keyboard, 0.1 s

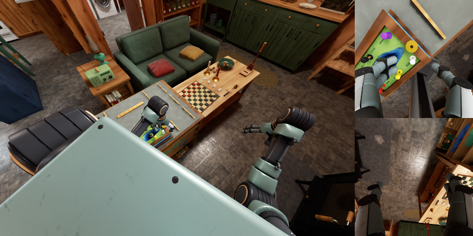R 427 580 243, 8 99 13, -85 0 53, 126, tips 0 -75 146, 12 74 147, -12 74 147. L -86 652 322, 0 100 0, 98 0 -17, 70, tips 0 44 144, 12 -43 146, -12 -43 146. Base. Head 32 58. Camera 757, 0 85 53, 100 0 0

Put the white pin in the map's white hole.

R> r3 L> r3 x1
